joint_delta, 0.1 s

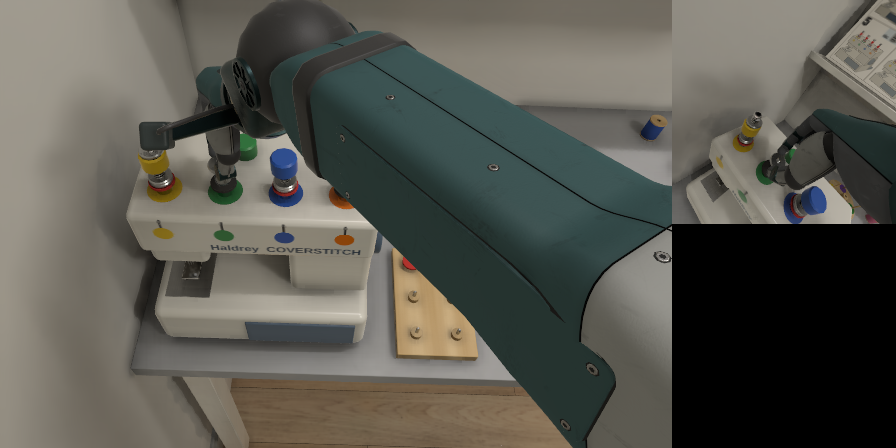R joints 13 13 90 37 18, 645 -108 285, 12 16 -98, 89 -46 3, 11, tips 15 28 124, 15 64 125, 6 44 69. Torso joints 470. Base. Camera 317 71 687, 38 -43 -82, -71 -71 4

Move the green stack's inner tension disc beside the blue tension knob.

R500498488514500489t500504499i501496499m500500500 B500500500
